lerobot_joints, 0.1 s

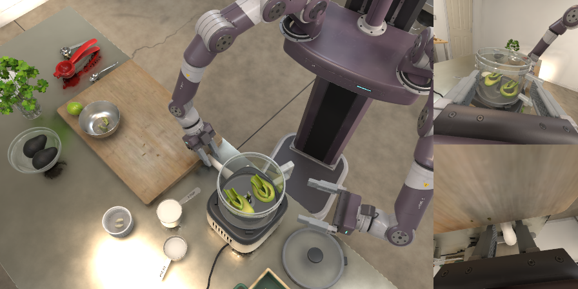R joints 28 67 23 69 -126 -46 28, 478 -261 28, 14 59 -80, -97 23 0, 36. L joints 14 49 47 48 -95 -89 -144, 554 78 262, 19 -98 -7, -98 -19 -1, 94. Torso joints 908. Base. Camera 973 71 1189, -41 -26 -87, -52 85 -1
{"right_j1.pos": 27.9, "right_j2.pos": 67.2, "right_j3.pos": 22.8, "right_j4.pos": 69.2, "right_j5.pos": -125.7, "right_j6.pos": -46.1, "right_j7.pos": 28.3, "right_grip.pos": 38, "left_j1.pos": 13.6, "left_j2.pos": 48.6, "left_j3.pos": 46.9, "left_j4.pos": 48.1, "left_j5.pos": -94.5, "left_j6.pos": -88.6, "left_j7.pos": -144.2, "left_grip.pos": 100, "t1.pos": 908.2, "forward.pos": 0.0, "left.pos": 0.0, "turn_left.pos": 0.0}

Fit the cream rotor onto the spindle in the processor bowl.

{"right_j1.pos": 27.7, "right_j2.pos": 68.9, "right_j3.pos": 22.9, "right_j4.pos": 68.0, "right_j5.pos": -124.9, "right_j6.pos": -45.6, "right_j7.pos": 27.7, "right_grip.pos": 38, "left_j1.pos": 13.6, "left_j2.pos": 48.6, "left_j3.pos": 46.9, "left_j4.pos": 48.1, "left_j5.pos": -94.5, "left_j6.pos": -88.6, "left_j7.pos": -144.2, "left_grip.pos": 100, "t1.pos": 908.3, "forward.pos": -0.1, "left.pos": -0.1, "turn_left.pos": 0.0}
